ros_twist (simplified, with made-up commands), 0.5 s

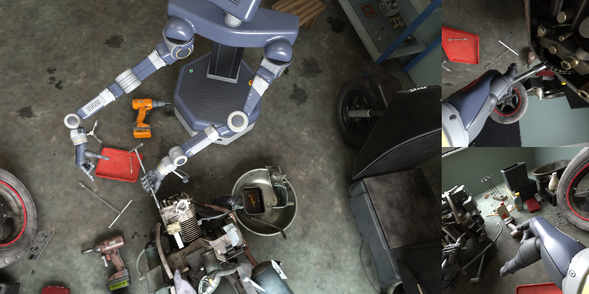R 615 -466 346, 24 78 -58, 95 -32 -2, 69, tips 15 -12 123, 15 101 125, 6 44 75, -10 40 66, -22 39 60. L 688 -257 346, 84 -53 10, 7 29 95, 0, tips 54 -100 78, 23 -47 56, 5 -45 53, -12 -42 47, -29 -42 44. Base. Camera 930 -4 1641, -38 4 -92, -16 98 11

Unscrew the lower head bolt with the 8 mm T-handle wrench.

right_twist: {linear: {x: 0.000, y: 0.000, z: 0.000}, angular: {x: 0.00, y: 0.00, z: 0.00}}
right_gripper: {position: 0.069}
right_thumb: {thumb_x: 0.000, thumb_y: 0.000, thumb_z: 0.000}
right_index: {index_x: 0.000, index_y: 0.000, index_z: 0.000}
right_middle: {middle_x: 0.000, middle_y: 0.000, middle_z: 0.000}
right_ring: {ring_x: 0.000, ring_y: 0.000, ring_z: 0.000}
right_little: {little_x: 0.000, little_y: 0.000, little_z: 0.000}
left_twist: {linear: {x: -0.004, y: -0.002, z: 0.001}, angular: {x: 0.00, y: 0.00, z: 0.00}}
left_gripper: {position: 0.000}
left_thumb: {thumb_x: 0.000, thumb_y: 0.000, thumb_z: 0.000}
left_index: {index_x: 0.000, index_y: 0.000, index_z: 0.000}
left_middle: {middle_x: 0.000, middle_y: 0.000, middle_z: 0.000}
left_ring: {ring_x: 0.000, ring_y: 0.000, ring_z: 0.000}
left_little: {little_x: 0.000, little_y: 0.000, little_z: 0.000}
cmd_vel: {linear: {x: 0.000, y: 0.000}, angular: {z: 0.000}}
